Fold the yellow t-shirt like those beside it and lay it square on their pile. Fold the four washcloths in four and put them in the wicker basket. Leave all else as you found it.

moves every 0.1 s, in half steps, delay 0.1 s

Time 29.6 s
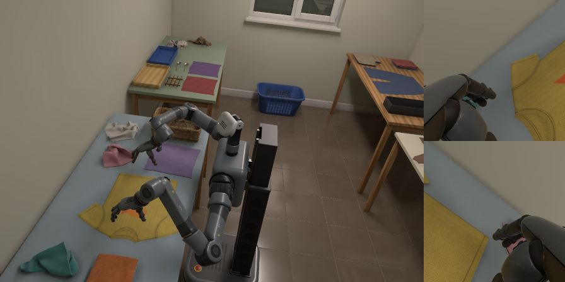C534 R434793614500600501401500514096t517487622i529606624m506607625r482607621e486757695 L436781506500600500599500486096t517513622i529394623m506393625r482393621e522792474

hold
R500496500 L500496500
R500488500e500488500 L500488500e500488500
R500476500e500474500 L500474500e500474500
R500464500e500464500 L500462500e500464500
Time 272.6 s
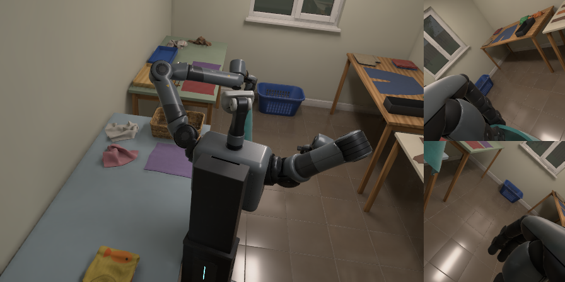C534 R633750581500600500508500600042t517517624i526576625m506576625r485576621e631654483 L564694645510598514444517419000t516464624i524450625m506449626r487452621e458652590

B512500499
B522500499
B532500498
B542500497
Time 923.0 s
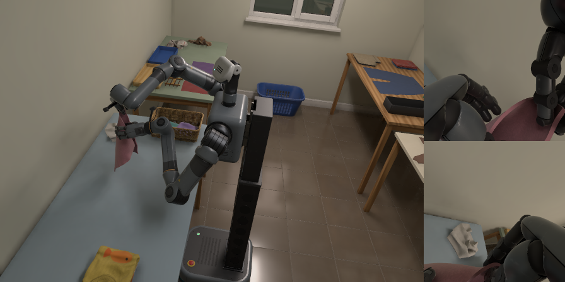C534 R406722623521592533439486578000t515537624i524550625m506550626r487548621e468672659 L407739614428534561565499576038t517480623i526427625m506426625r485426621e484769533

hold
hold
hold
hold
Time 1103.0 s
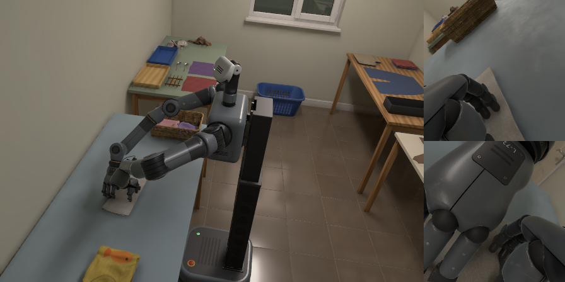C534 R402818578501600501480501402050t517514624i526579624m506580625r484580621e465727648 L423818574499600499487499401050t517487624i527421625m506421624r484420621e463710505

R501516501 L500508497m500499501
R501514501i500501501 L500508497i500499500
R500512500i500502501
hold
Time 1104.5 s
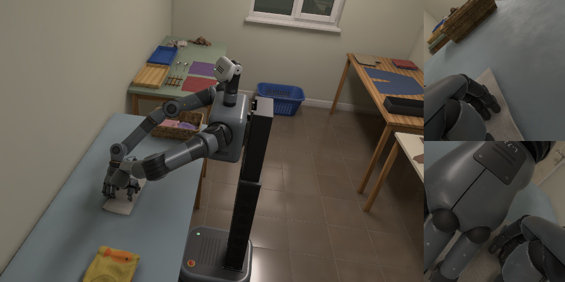C534 R402818577500600500480500402044t517516624i526576625m506577624r485576621e465727648 L423818574499600500487499401043t517484623i526424625m506424625r485424621e463710505

Rt500504500m500495500r501494500 Lt500496500i499507499m500505500r500505500
Rt500504500i500495500r501494500 L501510496t500496500m500505500r500505500
Rt500505500m500496500r501494500 Lt500496500i500504500m500505500r500505500
Rt500505500i500496500m500496500r501494500 Lt500495500i500504500m500505500r500506500
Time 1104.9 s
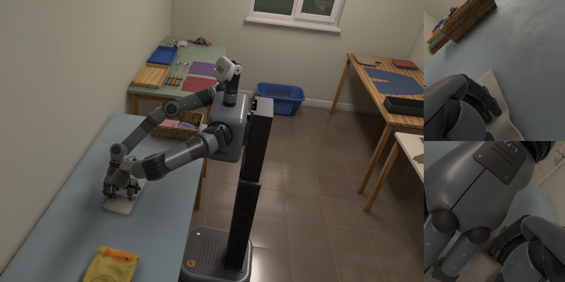C534 R402818577500600500480500402036t516519624i526572625m506572624r486568621e465727648 L423818574499600499487499401034t516481624i526430624m506430624r485430621e463710505

R501510501t500505500i500496500m500496501r501494500 Li500504500m500505500r500506500
Rt500505500i500496500m500496501r501494499 Lt501495500i500504500m500505500r501506500
Rt500505500i500496500m500496500r501494499 Lt501494500i500504500m500505500r501506500
R500512503t500506500i500495500m500495500r501494500 L500510497i500504500m500505500r501506500
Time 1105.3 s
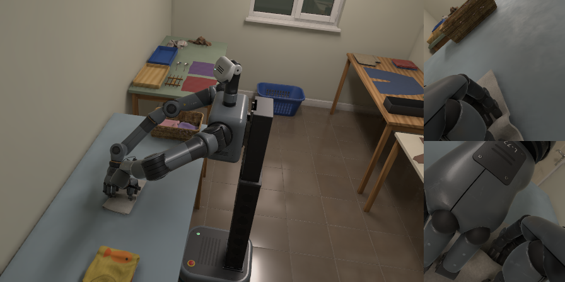C534 R402818577500600500480500402027t516524624i525568625m506568624r486560621e465727648 L423818574499600499487499401025t516477624i525435624m506435624r486438621e463710505

Rt500506500m500495500 Lt500494500i500504500m500505500r501506500
Rt500506499i500495500m500496500r500495500 Lt500493500i500504500m500505500r501506500
Rt500507499i500495500m500495500r500494500 Lt500493500i500504500m500505500r501506499
Ri500495500r500494500 Lt501492499i500504500m500505500r501507499
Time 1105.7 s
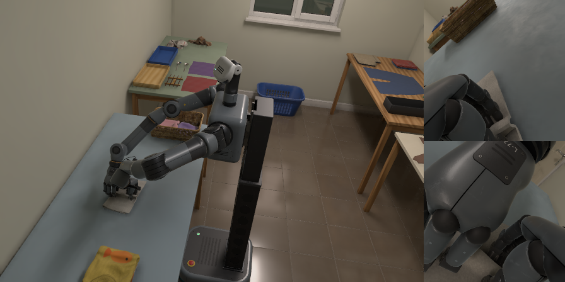C534 R402818577500600500480500402019t517528624i525564625m506563624r487554621e465727647 L423818574499600499487499401016t516473624i525439624m506440625r487445621e463710505

Rt500501500i499494500m500495500r500495500 Lt501497499i500504500m500506500r501506499
Rt500504499i500497499m500499500r500500499 L500510497i500505500m500501499r500506500
R500510503t501517495i499491497m500496498r500505500 Li499505500
R500512503t503528491i499485495m500492497 Li499506500
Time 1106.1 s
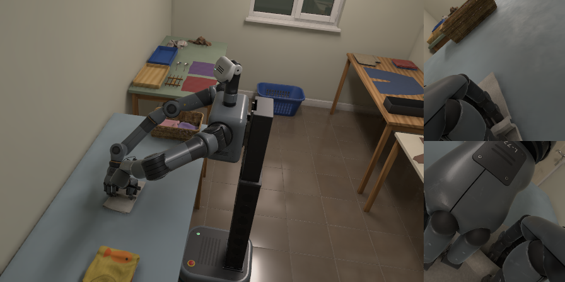C534 R402818577500600500480500402016t517529624i525561625m506562624r487552621e465727648 L423818574499600499487499401014t516473624i524443625m506442624r487450622e463710506

Rt503532487i499482493m500491496 Li499507499
Rt503529488 L501508496t501494499i500504498r500499499
Rm500491497 Lt502482496i499510496m500504499
Rr500499500 L500510497t503471490i499515493m500507497r500500499
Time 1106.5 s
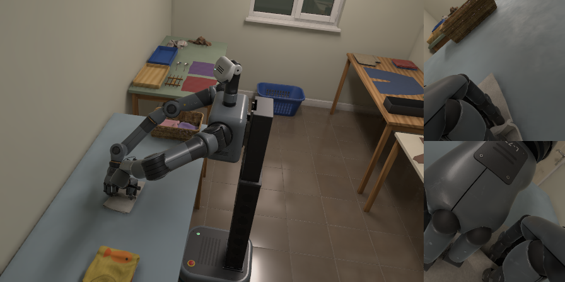C534 R402818577500600500480500402006t519537622i525558624m506560624r487555621e465727647 L423818574499600499487499401011t516471624i524445625m506442624r487448622e463710505

Lt504468488i499518492m500508497
Rt501525489i499484494 Lt505470488m500508497r500502499
R500512503 L500510497
Rm500491497r500499500 Li498518492r500503499
Rt502526489 Lt505471488i498519492m500508497
hold
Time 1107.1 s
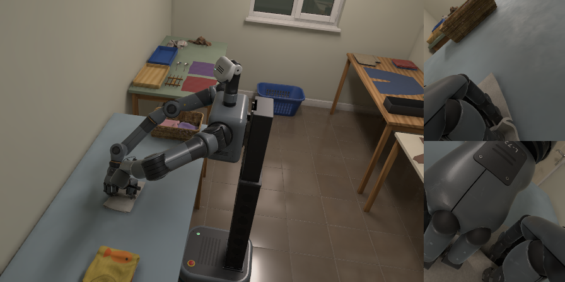C534 R402818577500600500480500402006t519537623i525558624m506560624r487553621e465728647 L423818574499600499487499401005t515467623i524447625m506445624r487448622e463710506

Lt506470488r500504499
Ri499483493m500490496 Li498519492m500508497
Rr500499500
R499510501 Lt506469487
Lt506468487i498519492m500508497
R500512503
Li498519491
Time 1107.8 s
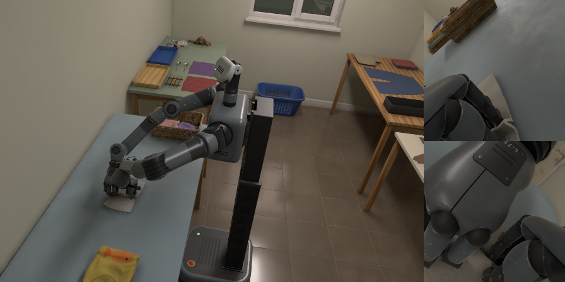C534 R402818577500600500480500402005t519537623i525558625m506560624r487552621e465728647 L423818575499600499487499401005t514468624i524448625m506446624r487449622e463710506

L500510494t506467486i498520491m500508496
hold
hold
hold
Lt506466486
hold
Lm500508496
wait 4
R499500501 L501500496
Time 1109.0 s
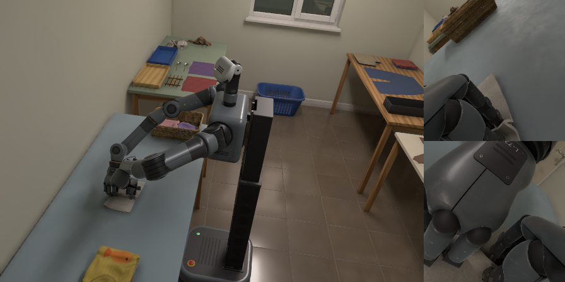C534 R402818577500600500480500402005t519537623i525558625m506560624r487552621e465727648 L423818574499600499487499401004t514469624i524449625m506446624r487449622e463710505

R500486500 L500490494
R499472499e489474514 L500478494r500506497
R497460497t501526488e491472516 L500464494499500499500
R498452496m500491497e490468513 L503454494
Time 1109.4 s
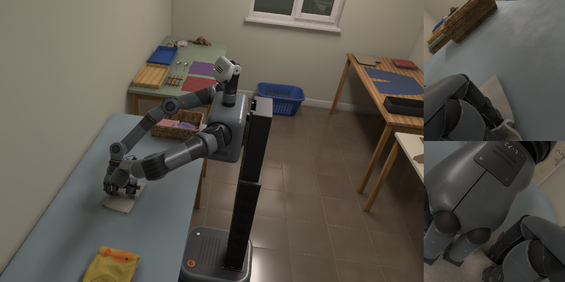C534 R402814577501600501480501402004t519538623i525558624m506558624r487552621e463722650 L423814573500600499487499401004t514468624i524449625m506447624r487450621e465707504

R498446496e489458509 L501452493
R497444492e492458506 L498450490
R495444487500498500500i499482493 L498448487
R495444485 L498448484500498497500
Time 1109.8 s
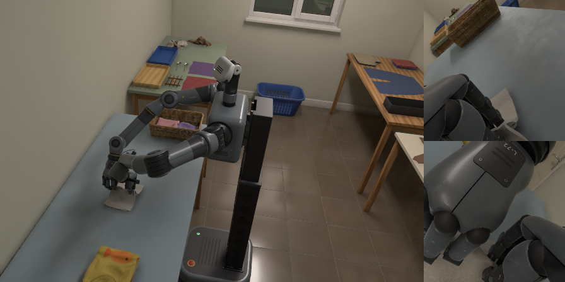C534 R402803575500600501480501402004t519538623i525558624m506558624r487552621e462714652 L423803572500600499487498401004t514469624i524449625m506447624r487450621e468701501

R495442482500498500500r500499500 L500448483
R497446480t501527488 L498448482500498500500
R498450479500498500500 L499452480
R495454479 L497458480
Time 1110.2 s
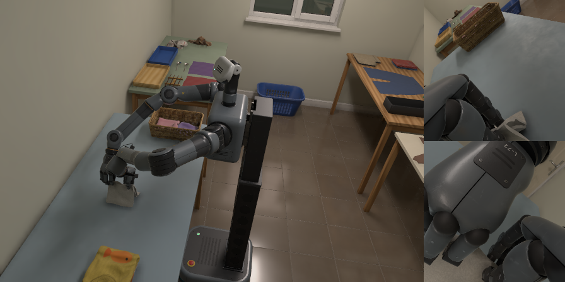C534 R401792571500600501482501402004t519538623i524558625m506558624r487552621e461707650 L422792568500600499489499401004t514469624i524449625m506447624r487450621e473696497

R494458480m500491497 L495462482
R497466483m500491496 L497470483e514482494
R498474487 L498476487
R498486493 L500486492
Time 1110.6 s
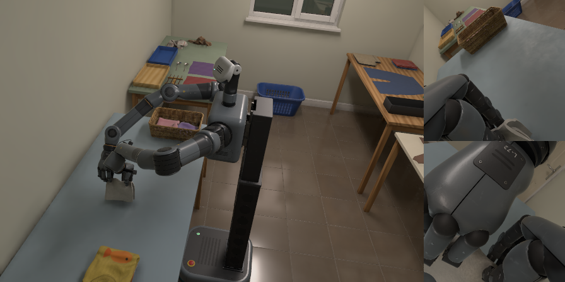C534 R401784567500600502482502402004t519538623i525558625m506557624r487551621e462703647 L422785564500600499489499401004t514469624i524449625m506447624r487450621e477693495

Ri498481492m500491496
hold
hold
hold
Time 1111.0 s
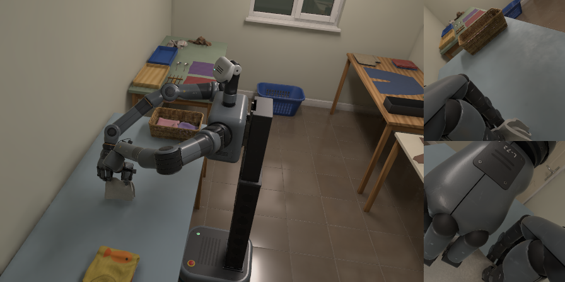C534 R401783567500600502482502402004t519538623i524558625m506557624r487551621e462703647 L422783563501600499489499401004t514469624i524449625m506447624r487450621e477692495

hold
hold
hold
hold
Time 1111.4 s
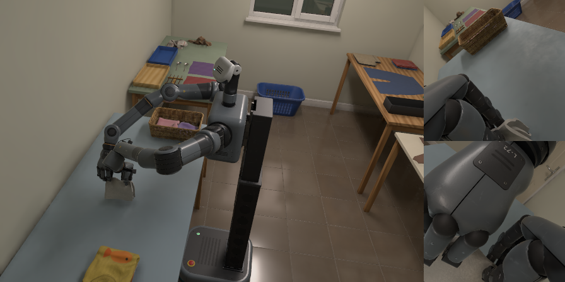C534 R401783567500600501482501402004t519538623i524558625m506557624r487551621e462703647 L422783564501600499489499401004t514469624i524449625m506447624r487450621e477692495

hold
hold
hold
hold
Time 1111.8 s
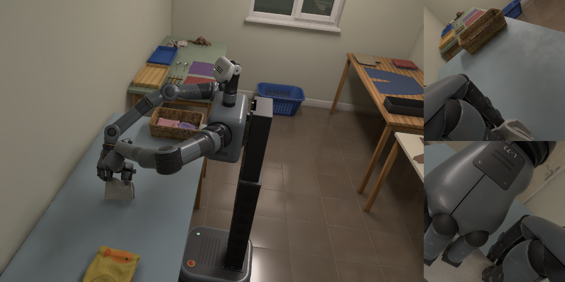C534 R401783567500600501482501402004t519538623i524558625m506557624r487551621e462703647 L422783564501600499489499401004t514469624i524449625m506447624r487450621e477692495

hold
hold
hold
hold
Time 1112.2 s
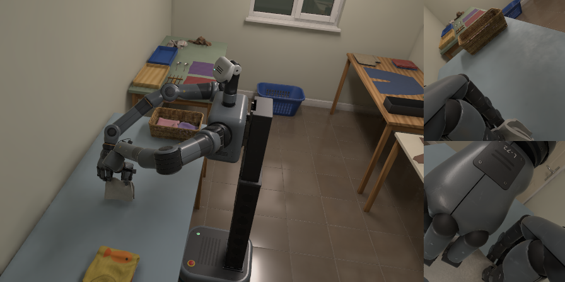C534 R401783567500600501482501402004t519538623i524558625m506557624r487551621e462703647 L422783564501600499489499401004t514469624i524449625m506447624r487450621e477692495

hold
hold
hold
hold
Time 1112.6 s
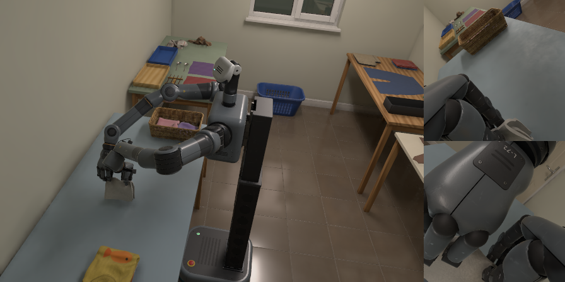C534 R401783567500600501482501402004t519538623i524558625m506557624r487551621e462703647 L422783564501600499489499401004t514469624i524449625m506447624r487450621e477692495

hold
hold
hold
hold
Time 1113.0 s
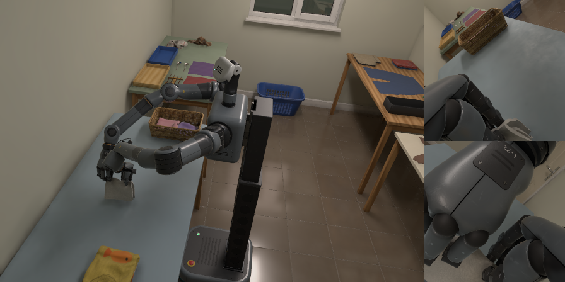C534 R401783567500600501482501402004t519538623i524558625m506557624r487551621e462703647 L422783564501600499489499401004t514469624i524449625m506447624r487450621e477692495

hold
hold
hold
hold
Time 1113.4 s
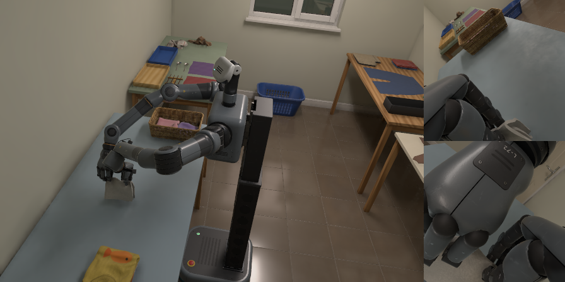C534 R401783567500600501482502402004t519538623i524558625m506557624r487551621e462703647 L422783564501600499489499401004t514469624i524449625m506447624r487450621e477692495

hold
hold
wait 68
R502506507 L502508507
R500516514497500500500 L503518514497498500500
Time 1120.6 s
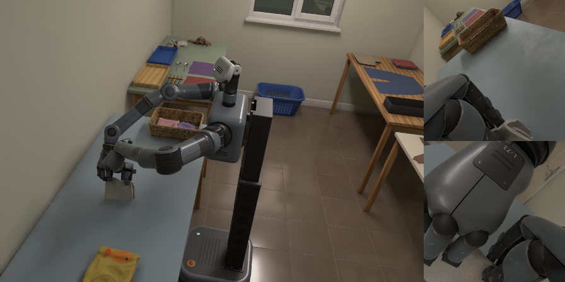C534 R401783567500600501482501402004t519538623i524558625m506557624r487551621e462703647 L422784564501600499489499401004t514469624i524449625m506447624r487450621e476693495

R502522521494500500500 L503524520496498502500
R502524527494500500500 L504524525494500503500
R504522531493500502500 L507524531493500502500
R505518538490500502500 L507520537490500502500m500508497
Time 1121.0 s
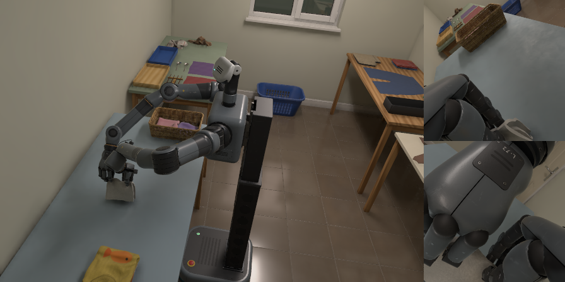C534 R401788571500600498482498402004t519538623i524558625m506557624r487551621e461705654 L422789568500600496489496401004t514469624i524449625m506447624r487450621e473694498

R506516547487500502500 L508516544487500502500
R507516554484500502500 L510516551486500503500e464492535
R507518556482500502500r500499500 L509518555482500505500t507465486
R509520558480500503500 L510520556479500505500
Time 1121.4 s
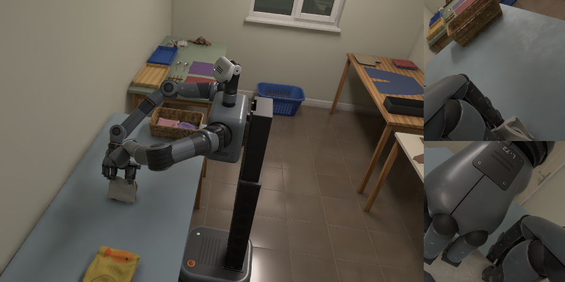C534 R403791580498599488482488402004t519538623i525559625m506558625r487551621e461710669 L424792577499599486489486402004t514469624i524450625m506448624r487450621e465693505

R509526558477500503500 L511526555476500505500
R509530558475500504500t501527488m500490496 L510530553473500505500m500508496
R509534555473500502500 L509532552472498504500
R507536554472500504500 L509532552470500505500i498519491
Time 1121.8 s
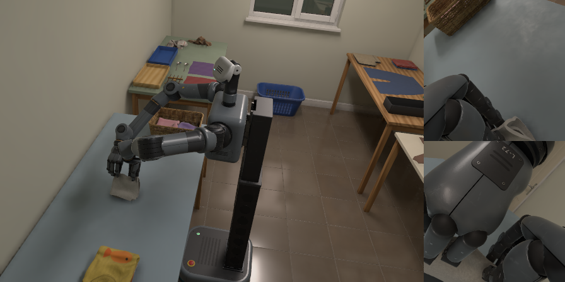C534 R404797592496596471483471406003t520539623i525559625m506558625r487551621e467723685 L425798588496595468490468406004t513469624i524450625m506448624r487450621e455694519

R507536551470500505500 L510534548469500507500e460506589
R506536547468500505500m500489495 L510534545469500507500e464512596
R505534544469500504500 L508534541469500507500e471520594
R508534541472500504500 L508534538470500505500e479522595
